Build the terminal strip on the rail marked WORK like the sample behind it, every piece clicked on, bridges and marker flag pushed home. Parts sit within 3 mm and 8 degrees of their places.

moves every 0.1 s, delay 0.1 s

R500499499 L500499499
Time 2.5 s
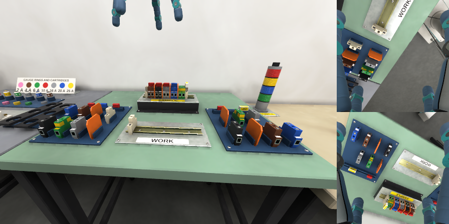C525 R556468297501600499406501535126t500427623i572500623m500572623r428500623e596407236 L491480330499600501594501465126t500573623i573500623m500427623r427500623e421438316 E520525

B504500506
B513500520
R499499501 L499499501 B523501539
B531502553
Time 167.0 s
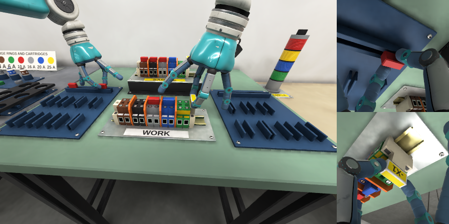C536 R518534313476597501492499400029t500481622i576500621m500523622r424500622e593454287 L445541355523597492533500594013t500513623i596500608m500487623r406500610e394476299 E507536

R500500498 Lt500496498m500507496
L500495500t500486491i496500503m500521486r501500500
R500500499 L500489500t500478484i495500504m500531474r503500502
L500481500t500476482i495500504m500533471r505500504
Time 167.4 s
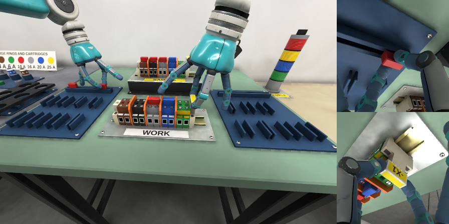C536 R518534313476597501492499400029t500481622i576500621m500523622r424500622e594454287 L445541355523597492533500594008t500511623i596500609m500490623r406500611e394476299 E507536

L500475500i495500504r504500503
L500473499i495500504r503500502
L500475499i495500504r502500501
L500481499i494500504
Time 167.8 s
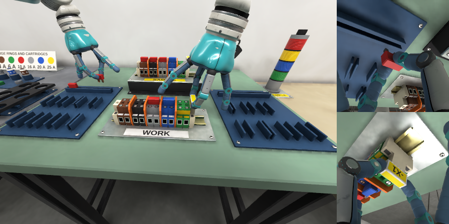C536 R518534313476597501492499400029t500481622i576500621m500523622r424500622e594454288 L444532355523597492533500594006t500509622i590500614m500490622r414500617e393471299 E507536

L500488499
L500493500i494500503r498500499
Li494500503
Li494500503
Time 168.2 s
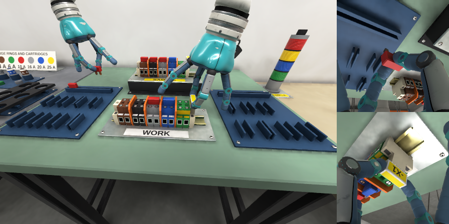C536 R518534313476597501492499400029t500481622i576500621m500523622r424500622e594454288 L445526355523597492533500594006t500509622i584500618m500490622r418500620e393469299 E507536

Li495500503
Li495500502
hold
R500499498t500512495m500479491 L502499496
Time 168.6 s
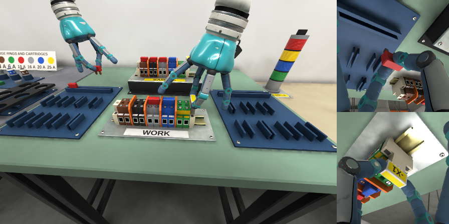C536 R518534313476597501492499400029t500481622i576500621m500523622r424500622e594454288 L445526355523597492533500594006t500509622i577500621m500490622r416500618e393469299 E507536

Rt500499500m500499500 L505499492
R499498499t500499500m500501500 L511498485500499500500
Rt500498500m500503500 L519497477500498500500
R500495499t500497500m500503500 L525497471500498500500
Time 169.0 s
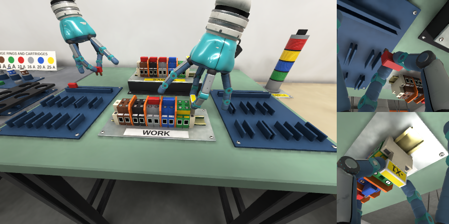C536 R518534313476597501492499400033t500478622i576500621m500525623r424500622e594454287 L447526351523597492533500594006t500509622i575500621m500490622r416500618e392468298 E507536

R501489499t500494500i506500497m500504500r494500497 L527497467500497500500
R509483498t500494500i511500494r488500493 L529497465501496500500
R524480497i515500491r486500491 L529497465501496500500
R538480497i513500492r487500491 L530498465500496500500
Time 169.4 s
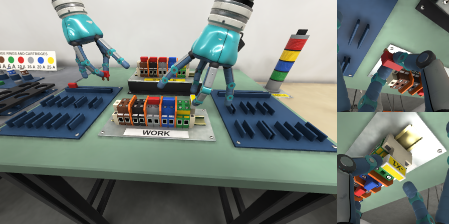C536 R519530313476597501492499400042t500473622i580500619m500529623r419500619e595451286 L459526338523597494528499596006t500509622i575500621m500490622r416500618e390467297 E507536

R545481496i511500493r490500493 L530499465500496500500e508497505
R547482496t500499501 L527500467500497500500e510498506
R548483495i503500497r496500497 L524501470500498500500e510501506
R549485495i502500498 L519502476e510501506
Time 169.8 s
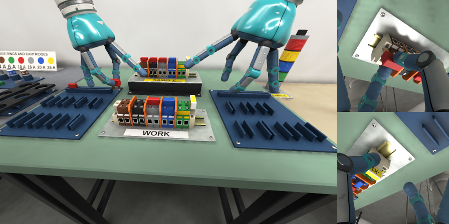C536 R537523312476597501492499400045t500471623i595500610m500530623r406500610e611447278 L471526323523597496523499597006t500509622i575500621m500490622r416500618e392467298 E507536

R549486496i503500497 L513503484500499500500e506501504
R547488496i502500498 L506503491e504504502
R542489496i502500498 L502500497
R533494496
